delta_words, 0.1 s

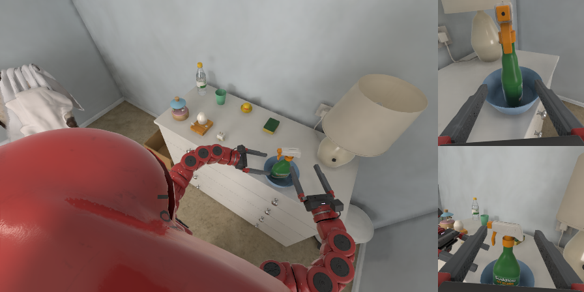R 300 557 300, -11 -1 99, 99 3 11, 80. L 203 682 394, 95 31 -2, -2 0 -100, 80. Camera 1618, 0 81 58, 100 0 0

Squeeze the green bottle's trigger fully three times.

R right 0 L left 6 up 2 tipaway 0
